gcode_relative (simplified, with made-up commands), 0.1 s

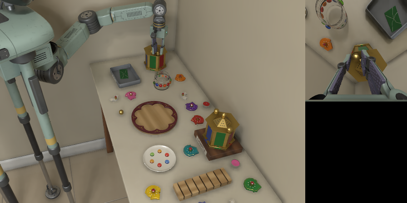R 824 -104 915, 0 0 -100, -36 93 0, 27. Base. Camera -213 -1068 1775, 54 52 -66, 70 -71 2

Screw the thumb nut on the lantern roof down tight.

G91 G1 X0.3 Y0.1 Z-0.2 A0.0 B0.0 C12.7 S27.4
